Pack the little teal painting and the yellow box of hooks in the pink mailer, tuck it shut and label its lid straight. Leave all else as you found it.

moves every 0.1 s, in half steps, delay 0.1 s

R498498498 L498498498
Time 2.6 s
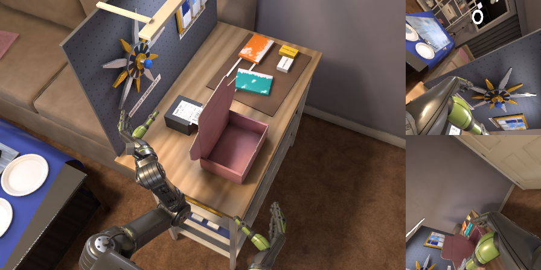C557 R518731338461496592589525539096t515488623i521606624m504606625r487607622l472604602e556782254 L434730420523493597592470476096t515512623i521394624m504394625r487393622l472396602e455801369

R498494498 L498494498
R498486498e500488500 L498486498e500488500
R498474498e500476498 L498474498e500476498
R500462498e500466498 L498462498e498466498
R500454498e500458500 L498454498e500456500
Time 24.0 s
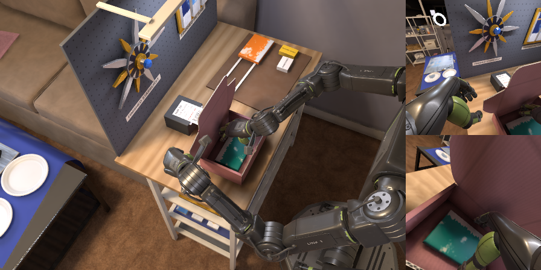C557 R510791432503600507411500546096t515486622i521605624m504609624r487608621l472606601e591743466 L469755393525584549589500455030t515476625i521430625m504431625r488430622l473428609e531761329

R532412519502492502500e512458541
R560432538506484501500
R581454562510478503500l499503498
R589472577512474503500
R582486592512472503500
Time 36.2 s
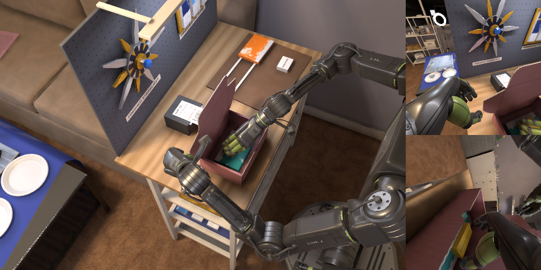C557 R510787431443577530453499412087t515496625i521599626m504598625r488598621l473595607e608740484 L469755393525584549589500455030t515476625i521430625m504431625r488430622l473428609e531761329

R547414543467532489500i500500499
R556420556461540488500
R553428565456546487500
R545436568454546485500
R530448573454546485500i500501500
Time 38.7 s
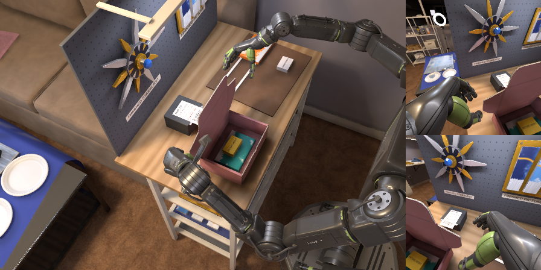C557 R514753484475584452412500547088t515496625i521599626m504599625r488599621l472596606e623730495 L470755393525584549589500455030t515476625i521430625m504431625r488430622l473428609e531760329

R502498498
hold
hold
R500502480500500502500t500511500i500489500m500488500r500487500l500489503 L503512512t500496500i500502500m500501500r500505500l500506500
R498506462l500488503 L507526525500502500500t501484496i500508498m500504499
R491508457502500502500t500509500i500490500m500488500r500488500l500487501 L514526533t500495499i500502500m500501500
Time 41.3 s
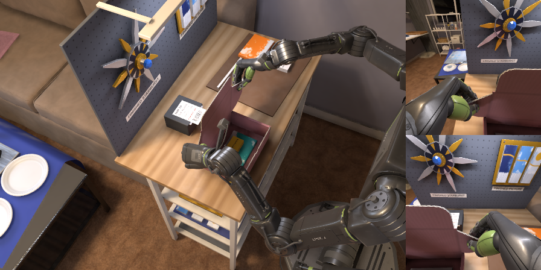C557 R514756468455584468441499581000t515539624i520551625m504553625r487554622l472549609e620735493 L479761403501584554600500498000t515459624i521448625m504446625r487445622l472449610e542772336

R512498461500558502500t504526488i499486494 L539498510502442500500i498514493e517510526
R509498455501554506500i499485493r501495498 L542500518504448502500i498515493e503500512
R505500449503540510500 L544504519507460505500i499517492r501503499e507504509
R502504445505524512500i500483492r500498499 L545504523509474511500e515510504
R500506448505512514500 L543508526510488515500t501476488i498519492m500505498e520516496
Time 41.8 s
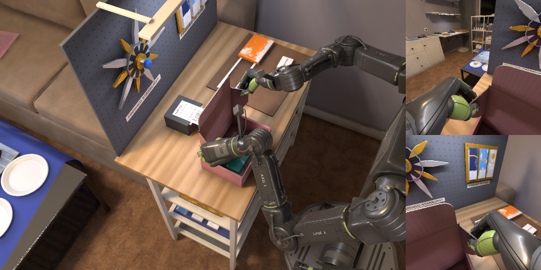C557 R516757459441580493481494598000t517541624i519555626m505550625r488549620l472549609e607738485 L488761406473581552591504541000t518458624i522443626m505449624r488450620l472450610e546775340

R501508452506504517500t501523489m500494497 L539510524510498517500e525520489
R500508462505498514500 L530508521507504513500e521516490
Lt497478490i503523491
Rt497521490i502479492 Li504523491
Lt494480491i502524491
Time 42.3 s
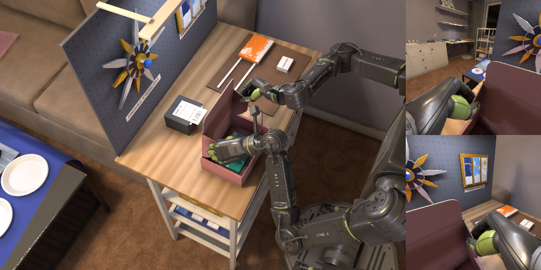C557 R517757455434575500486488598000t520542623i517558626m504552625r488549620l472549609e605741482 L492762408462576554588512545000t523455623i522439628m504448625r488450620l472450610e549778337

Rt495520490i503478491
R496504484 Lt489481490m500504498
Rt494520491i504477491
hold
R494502485496492500500t493520491 Lt488482491
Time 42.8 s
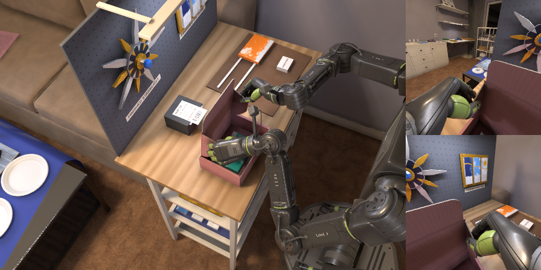C557 R517757455434575500486488598000t519542623i517558627m504552626r488549620l472549609e605741482 L492763408463576554588512545000t522455623i521438628m504448625r488450620l472450610e549778338

R494502485
Rt492519491m500492496 L511498513504508500500
R496504482498494502500t490514493i502479492m500493496 L513502513t487487494i499522492m501503499
R499506476500498504500t490510495i503482493m500495497r500501501 L517504508504512504500t488490495i499520493m501502499r499499501
R503510472503500508500t492508497i503484495m501496498 L521508506505516508500t489492496i499518494m501500500
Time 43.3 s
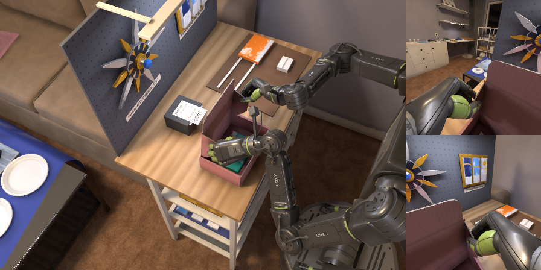C557 R517758454433574502488487598000t518542623i518559627m504551625r488549620l472549609e605742481 L493763407462575555589512545000t521456623i521438628m504447625r488450620l472450610e550778337

R505510467503500512500t492506497i502485495m500498499 L523510506507518507500t490494497i499517495
R511512467506498515500t492505498i501486496m500499500 L526514503509516511500t491494498i500517495m500499500
R517516466512496521500m500499500 L530520499512512517500t491495498i501517495
R523522467517494526500t493504498i501486496m501500500 L534528494514510523500t492495498i501517495
R525528469519492530500m500501500 L533534492517508530500t493496498i501517495m500503499
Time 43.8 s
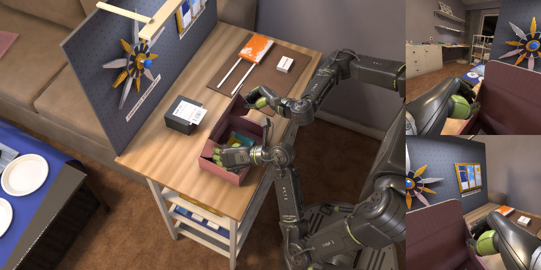C557 R521762450422562511496476597001t519541624i520562628m504551625r488550621l472549609e606748479 L498767405456564563589521541002t518457624i521435628m504446625r487449621l472450610e559784325

R527534471520492534500t493504498e529548489 L533540488522506536500t494497498i500517495e566520421
R527538473522494534500t494503499m500498499e538564480 L533546486524506538500m500502499
R528540477522494534500e546568475 L533550484522506538500m500499500
R526538481521494532500i500486496e546560477 L526550483520506536500
R523536488519494528500e542550479 L521546486517506530500
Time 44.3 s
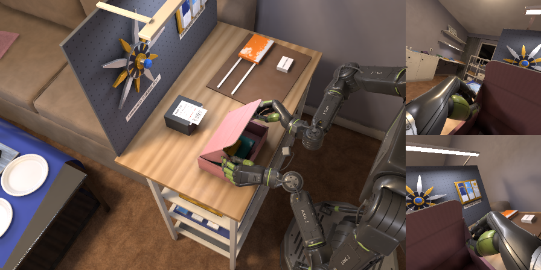C557 R529770446407532519504459591001t517539624i521560628m504550625r488550621l472549609e617763474 L504776400440533573579541546002t518459624i521437628m504447625r487449621l472450610e577787308

R517530492516496522500e536540480 L513540487515506525500t495496499i500515496m500501500
R512520495512496515500e527528485 L509530491510504517500
Re513514493 L506518497503504510500t496496499
R500500496502498502500 L504506502
hold
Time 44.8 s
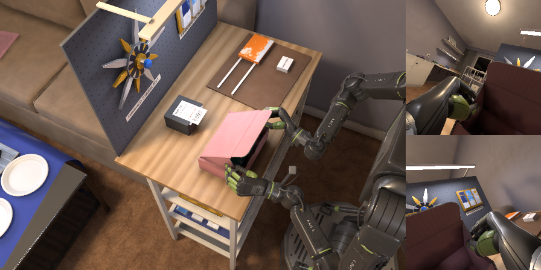C557 R531774446404519520509453588001t516538624i521558627m504550625r488550621l472549609e623769471 L505782397438519576574547548002t517459624i521438628m504447625r487449621l472450610e581787304

hold
R500500498 L502498500t498498499i500508498
R502500500e510506497 L500494498t499500500i500501500
R502498502e515510494 L500492496t500502500i500498500m500498500r500498500l500498500
R502498504e514508497 L501492494t500504500i500496500m500495500r500495500l500496500
Re508504499 L520488484t499509500i500492499m500490500r500489500l500489500
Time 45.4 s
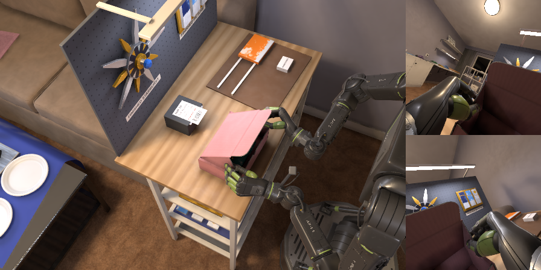C557 R531774446404519519508453588001t516537625i521557627m504550624r488550621l472549609e625771470 L505780397439519577574547547005t517461624i521436628m504446625r487448621l472449610e581786303

L537482470t499523499i500485497m500485500r500479500l500478500
L533476452497504494500t498526498m500481500l500480500
L514470442495510486500t499515500i500493499r500489500l500488500
L476470442490520477500t499503500i500499500r500493500l501491499
L442470446487526471500t500497501e407410403
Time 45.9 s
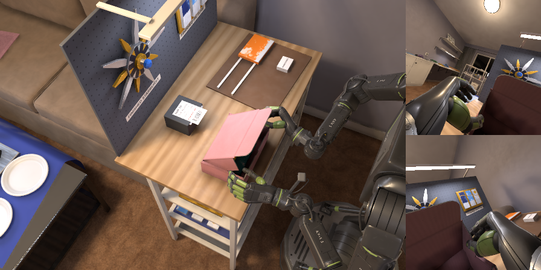C557 R531774447404519519508452588001t516537625i521557627m504550624r488550621l472549609e626771470 L510775386445526579580543542049t515487624i521421625m504424625r487426621l472425610e580778287

L430470465484530467500i500501500e370378411
L432474489482532464500l500499500e365362438
L443478510482530464500e382374470
L457480529484528465500e405402500
L466484540484526465500e420428521
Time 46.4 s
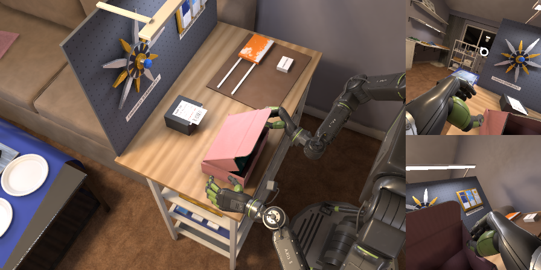C557 R531775446404519519508452588001t516537625i521557627m504550624r488550621l472549609e626771470 L494770382480550584597519512046t515484625i521422625m504423625r487422621l473420609e549747274

L468484542484526467500e431446533
L468486544485526469500
L467486546484526467500
L465486550482528466500
L468484556482530466500
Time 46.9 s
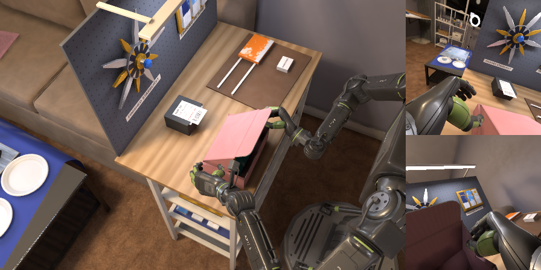C557 R531775446404519519508452588001t516537625i521556627m504550624r488550621l472549609e626771470 L485767392516562577599487489046t515484625i521422625m504423625r487422621l473420609e532737286

L478490575482532464500
L494500593482532464500
L516512609484530467500
L528522616485526471500
L534528615485522473500
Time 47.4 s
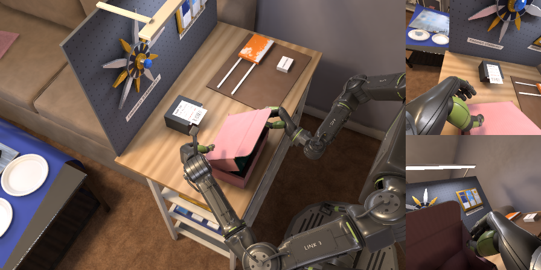C557 R531775447404519519508452588001t516537625i521556627m504550624r488550621l472549609e626771470 L484768415557559557582453467046t515484625i521422625m504423625r487422621l473420609e519738322

L534528609487520475500
L528522590490516481500
L521516562493510487500
L511508531
hold
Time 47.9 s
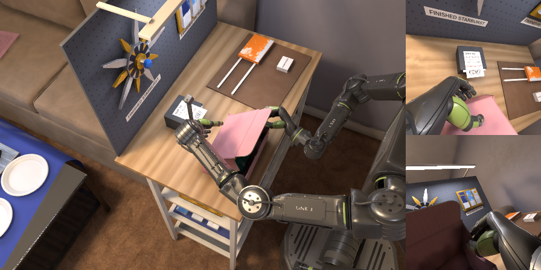C557 R531775447404519519508452588001t516537625i521556627m504550624r488550621l472549609e626771470 L491774438575551541565436460046t515484625i521422625m504423625r487422621l473420609e521735351

hold
L500498498500500500500
hold
hold
L503512492500494500500
